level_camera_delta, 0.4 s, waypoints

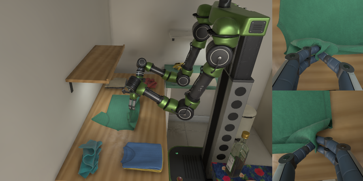R 14 827 1371, -4 100 0, 17 0 98, 0, tips 0 -12 145, 12 5 147, -12 4 147. L -31 794 1117, -12 99 1, 28 3 96, 0, tips 0 8 145, 12 -5 147, -12 -4 146. Base. Camera 891, 0 51 86, 100 1 0

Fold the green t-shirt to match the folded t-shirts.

R481513501500501498500t500525487i500481490m500479488 L463526503498517501500t500476486i500520489m500518491 B499500500
